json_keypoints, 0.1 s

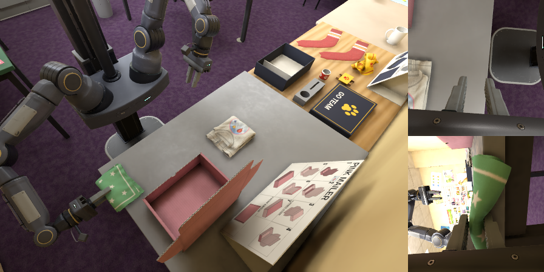R 446 -320 17, 0 100 -6, 0 -6 -100, 22. L 370 180 211, 0 -37 -93, -100 0 0, 26. Base. Camera 889 -253 832, -39 39 -83, 69 73 2
{"right": {"points": [445.9, -440.3, 24.2, 446.5, -319.2, 37.8, 446.5, -321.7, -3.9]}, "left": {"points": [370.6, 224.9, 322.2, 347.4, 180.1, 210.9, 393.3, 180.0, 210.9]}, "base": [0.0, 0.0, 0.000]}

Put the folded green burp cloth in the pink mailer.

{"right": {"points": [445.8, -439.9, 22.1, 446.3, -319.1, 33.3, 446.3, -321.2, -3.3]}, "left": {"points": [370.6, 225.1, 322.1, 347.5, 180.2, 210.9, 393.3, 180.1, 210.9]}}
